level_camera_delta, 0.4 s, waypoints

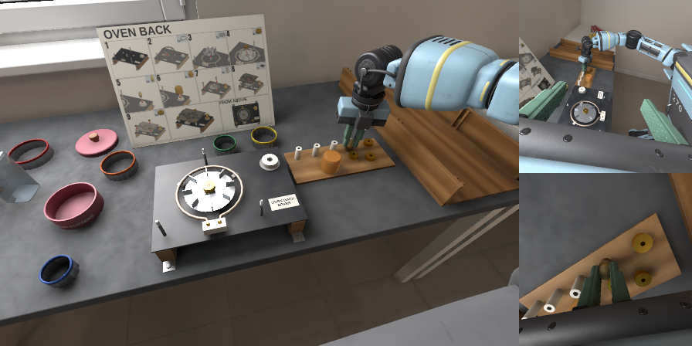R 247 449 507, 0 100 0, 99 0 -12, 14. L -295 65 235, 92 33 24, 25 0 -97, 110. Base. Head -14 49. Camera 1285, 0 75 66, 100 0 0

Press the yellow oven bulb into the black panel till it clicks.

R490462496500495500486 B500500500
